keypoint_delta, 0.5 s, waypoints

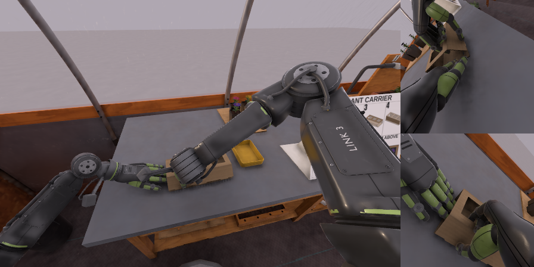R -65 451 288, 0 100 -2, -24 2 97, 25, tips 15 19 124, 15 74 125, 6 44 74, -10 40 66, -21 39 59. L -205 510 281, 10 99 7, -96 12 -27, 31, tips 55 -104 74, 26 -144 96, 4 -156 99, -17 -144 99, -39 -121 88. Base. Camera 1284, 0 64 77, 100 0 0

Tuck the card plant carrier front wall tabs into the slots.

R496486477499501510501499502t500500500i500500501m500500500r500500500l500500500 L499520499511498502485502494t500500500i500501500m501504503r500499498l500498497 B500500500
